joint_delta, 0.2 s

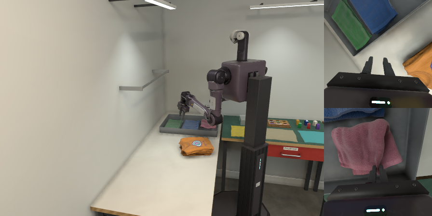R joints 29 16 -24 55 -60 -64 -149, 531 -207 846, 2 -3 -100, 66 -75 4, 8. L joints -4 0 0 113 -5 -91 -84, 485 219 1011, 31 0 -95, -95 -2 -31, 30. Torso joints 910. Base. Camera -1078 1367 1713, 81 -50 -31, -53 -85 -4

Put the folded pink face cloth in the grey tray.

R510501505503470495512496 L500500500500500500500500 B500500500
